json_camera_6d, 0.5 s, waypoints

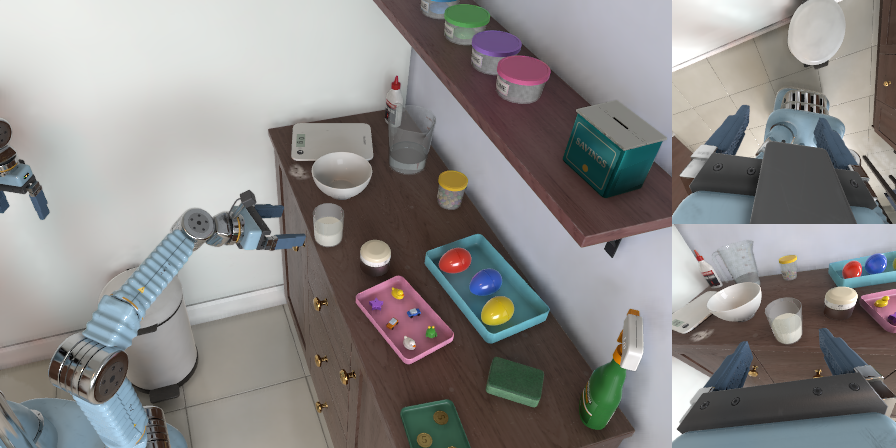R -106 3 1341, 80 -4 60, 50 60 -63, 94. L -734 -35 1433, -1 73 69, 98 15 -14, 94. Camera 1804, 1 -73 -69
{"right": {"position": [-0.106, 0.003, 1.341], "rotation": [0.334, -0.800, -0.498, 0.501, 0.598, -0.626], "gripper": 0.094}, "left": {"position": [-0.734, -0.035, 1.433], "rotation": [0.205, -0.669, 0.715, 0.979, 0.149, -0.141], "gripper": 0.094}}

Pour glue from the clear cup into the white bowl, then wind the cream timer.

{"right": {"position": [-0.040, 0.007, 1.391], "rotation": [0.335, -0.800, -0.497, 0.501, 0.598, -0.626], "gripper": 0.085}, "left": {"position": [-0.733, -0.035, 1.434], "rotation": [0.204, -0.670, 0.714, 0.979, 0.148, -0.141], "gripper": 0.094}}
